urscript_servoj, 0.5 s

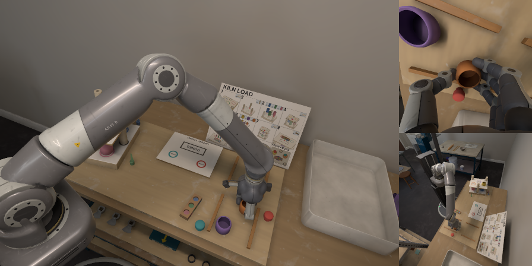R joints 8 59 -29 87 25 46 -99, 613 -306 869, 5 -6 -100, 83 56 0, 45, tips 0 -29 174, 30 23 175, 0 40 178, -30 26 176. Torso joints 849. Base. Camera 56 -460 1711, 59 44 -67, 66 -75 8
servoj([0.1410, 1.0230, -0.5095, 1.5238, 0.4317, 0.8013, -1.7254])
rq_move(179)
set_thumb([0.000, -0.029, 0.174])
set_index([0.030, 0.023, 0.175])
set_middle([0.000, 0.040, 0.178])
set_ring([-0.030, 0.026, 0.176])
set_torso([0.849])
set_base([0.000, 0.000, 0.0000])

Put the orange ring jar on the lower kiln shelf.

servoj([-0.0114, 0.8061, -0.5333, 1.7630, 0.3750, 0.7620, -1.6855])
rq_move(201)
set_thumb([0.000, -0.029, 0.175])
set_index([0.030, 0.028, 0.177])
set_middle([0.000, 0.028, 0.177])
set_ring([-0.030, 0.028, 0.177])
set_base([0.000, 0.000, 0.0001])
